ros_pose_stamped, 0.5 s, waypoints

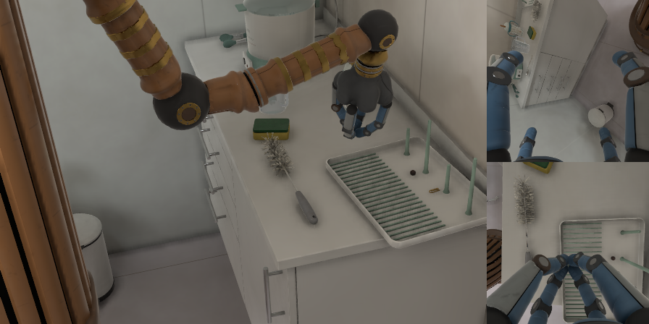R 235 -802 1029, 29 6 -95, -62 -75 -24, 4, tips 0 -9 180, 11 2 180, 0 14 178, -13 1 178. L 587 62 1092, 1 -74 -67, -92 26 -29, 195, tips 0 110 179, 110 0 179, 0 -110 179, -110 0 179. Camera -1103 -291 1878, 82 -15 -54, -23 -97 -7
right_pose: {position: {x: 0.2348, y: -0.8017, z: 1.0286}, orientation: {x: -0.925, y: 0.348, z: -0.130, w: 0.079}}
right_gripper: {position: 0.0040}
right_thumb: {thumb_x: 0.0000, thumb_y: -0.0093, thumb_z: 0.1797}
right_index: {index_x: 0.0108, index_y: 0.0017, index_z: 0.1797}
right_middle: {middle_x: -0.0004, middle_y: 0.0143, middle_z: 0.1782}
right_ring: {ring_x: -0.0133, ring_y: 0.0009, ring_z: 0.1784}
left_pose: {position: {x: 0.5870, y: 0.0619, z: 1.0921}, orientation: {x: 0.506, y: -0.760, z: 0.341, w: 0.223}}
left_gripper: {position: 0.1954}
left_thumb: {thumb_x: 0.0000, thumb_y: 0.1098, thumb_z: 0.1788}
left_index: {index_x: 0.1099, index_y: 0.0000, index_z: 0.1788}
left_middle: {middle_x: 0.0000, middle_y: -0.1099, middle_z: 0.1788}
left_ring: {ring_x: -0.1099, ring_y: 0.0000, ring_z: 0.1788}

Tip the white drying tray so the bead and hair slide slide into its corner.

right_pose: {position: {x: 0.2351, y: -0.8014, z: 1.0282}, orientation: {x: -0.925, y: 0.348, z: -0.129, w: 0.079}}
right_gripper: {position: 0.0189}
right_thumb: {thumb_x: 0.0000, thumb_y: -0.0199, thumb_z: 0.1793}
right_index: {index_x: 0.0190, index_y: -0.0003, index_z: 0.1804}
right_middle: {middle_x: -0.0004, middle_y: 0.0193, middle_z: 0.1792}
right_ring: {ring_x: -0.0186, ring_y: -0.0002, ring_z: 0.1793}
left_pose: {position: {x: 0.5870, y: 0.0619, z: 1.0920}, orientation: {x: 0.506, y: -0.760, z: 0.342, w: 0.223}}
